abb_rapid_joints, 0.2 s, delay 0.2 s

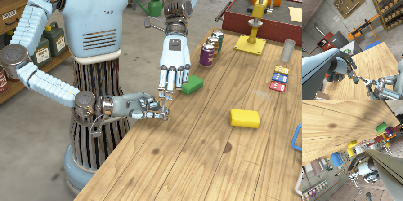R joints 56 45 -62 78 -2 25 -48, 656 15 172, 89 35 31, -24 91 -34, 0, tips 16 84 125, 25 100 128, 6 96 125, -10 65 58, -21 63 51. L joints 108 52 -96 82 -88 39 -150, 665 20 276, -3 1 -100, -87 50 4, 32, tips 16 -65 127, 26 -113 128, 7 -113 127, -9 -63 72, -21 -61 62. Torso joints 426. Camera 1307 -370 806, -70 37 -61, 44 90 4
T_ROB_R: MoveAbsJ [56.1,45.5,-62.1,77.7,-2.4,25.5,-48.3], vmax, fine, tool0;
T_ROB_R: g_MoveTo 0.0;
T_ROB_R: Set_thumb [16.0,83.6,124.9];
T_ROB_R: Set_index [25.4,100.0,127.8];
T_ROB_R: Set_middle [6.0,95.5,125.2];
T_ROB_R: Set_ring [-9.6,65.2,57.8];
T_ROB_R: Set_little [-21.4,62.6,51.0];
T_ROB_L: MoveAbsJ [108.1,51.8,-95.5,82.3,-88.2,38.8,-150.0], vmax, fine, tool0;
T_ROB_L: g_MoveTo 31.8;
T_ROB_L: Set_thumb [16.0,-64.9,127.0];
T_ROB_L: Set_index [25.6,-113.2,127.6];
T_ROB_L: Set_middle [7.1,-113.4,127.4];
T_ROB_L: Set_ring [-9.3,-63.3,71.7];
T_ROB_L: Set_little [-20.6,-60.7,62.4];
Set_torso [425.9];

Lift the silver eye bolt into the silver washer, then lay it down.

T_ROB_R: MoveAbsJ [56.1,45.4,-62.1,77.6,-2.4,25.5,-48.4], vmax, fine, tool0;
T_ROB_R: Set_thumb [18.3,89.0,123.2];
T_ROB_R: Set_index [23.6,90.9,124.7];
T_ROB_R: Set_middle [6.0,94.8,124.9];
T_ROB_R: Set_ring [-9.8,65.4,57.7];
T_ROB_R: Set_little [-21.6,61.9,51.6];
T_ROB_L: MoveAbsJ [109.6,52.3,-95.7,81.5,-85.4,39.7,-152.2], vmax, fine, tool0;
T_ROB_L: g_MoveTo 32.0;
T_ROB_L: Set_thumb [16.1,-65.4,127.4];
T_ROB_L: Set_index [25.5,-112.9,127.6];
T_ROB_L: Set_middle [7.2,-113.2,127.1];
T_ROB_L: Set_ring [-9.7,-62.7,70.9];
T_ROB_L: Set_little [-19.9,-60.7,62.8];
